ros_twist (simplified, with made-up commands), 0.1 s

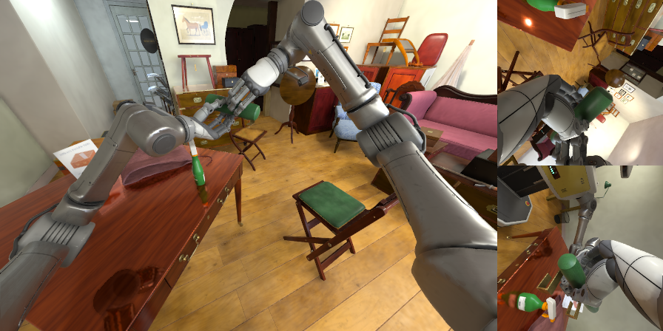R 651 -60 1018, 34 58 -74, -84 54 4, 33, tips 14 24 133, 25 74 135, 6 73 135, -11 70 131. L 670 -18 1017, 53 -72 45, -50 17 85, 28, tips 15 -30 133, 25 -75 135, 6 -75 135, -11 -73 130. Base. Head -9 34. Camera 144 -13 1160, 81 -12 -57, -15 -99 0

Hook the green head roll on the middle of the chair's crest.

right_twist: {linear: {x: 0.000, y: 0.000, z: 0.000}, angular: {x: 0.00, y: 0.00, z: 0.00}}
right_gripper: {position: 0.017}
right_thumb: {thumb_x: 0.005, thumb_y: 0.031, thumb_z: -0.019}
right_index: {index_x: -0.005, index_y: -0.016, index_z: -0.005}
right_middle: {middle_x: 0.000, middle_y: 0.000, middle_z: 0.000}
right_ring: {ring_x: 0.000, ring_y: 0.000, ring_z: 0.000}
left_twist: {linear: {x: -0.002, y: -0.001, z: -0.008}, angular: {x: 0.00, y: 0.00, z: 0.00}}
left_gripper: {position: 0.014}
left_thumb: {thumb_x: -0.010, thumb_y: 0.084, thumb_z: 0.054}
left_index: {index_x: 0.009, index_y: -0.062, index_z: 0.026}
left_middle: {middle_x: 0.003, middle_y: -0.037, middle_z: 0.019}
left_ring: {ring_x: 0.001, ring_y: -0.015, ring_z: 0.008}
cmd_vel: {linear: {x: 0.000, y: 0.000}, angular: {z: 0.00}}
head: {pan: 0.00, tilt: 0.00}
